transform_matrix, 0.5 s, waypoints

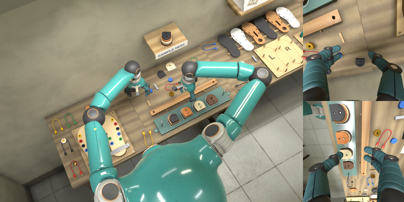R 380 -300 143, 0 -1 -100, 100 0 0, 50, tips 0 -34 145, 12 33 147, -12 33 146. L 532 -96 97, -3 -2 -100, 36 93 -3, 68, tips 0 46 146, 12 -39 147, -12 -40 147. Base. Camera -220 137 1475, 44 -17 -88, -47 -88 -6
right matrix: 0.004 1.000 0.002 0.380 1.000 -0.004 -0.010 -0.300 -0.010 0.003 -1.000 0.143; gripper: 0.050; thumb: 0.000 -0.034 0.145; index: 0.012 0.033 0.147; middle: -0.012 0.033 0.146
left matrix: -0.931 0.363 -0.028 0.532 0.364 0.931 -0.022 -0.096 0.018 -0.030 -0.999 0.097; gripper: 0.068; thumb: 0.000 0.046 0.146; index: 0.012 -0.039 0.147; middle: -0.012 -0.040 0.147
base: 0.000 0.000 0.000

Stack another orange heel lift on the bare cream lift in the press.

right matrix: 0.004 1.000 0.002 0.380 1.000 -0.004 -0.010 -0.300 -0.010 0.002 -1.000 0.143; gripper: 0.051; thumb: 0.000 -0.035 0.146; index: 0.012 0.034 0.147; middle: -0.012 0.034 0.147
left matrix: -0.895 0.446 -0.005 0.615 0.446 0.895 -0.023 0.022 -0.006 -0.023 -1.000 0.079; gripper: 0.058; thumb: 0.000 0.038 0.146; index: 0.012 -0.035 0.147; middle: -0.012 -0.034 0.147
